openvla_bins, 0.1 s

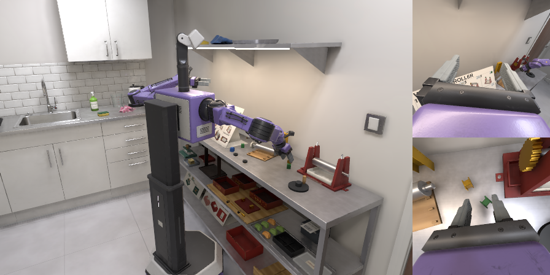R 468 120 1519, 49 67 56, 55 26 -79, 47. L 13 -396 1886, 99 9 -10, -13 39 -91, 94. Base. Camera 691, -2 -94 -33

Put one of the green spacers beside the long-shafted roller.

129 129 124 127 106 120 125 128 128 128 128 128 128 255 128 128 128
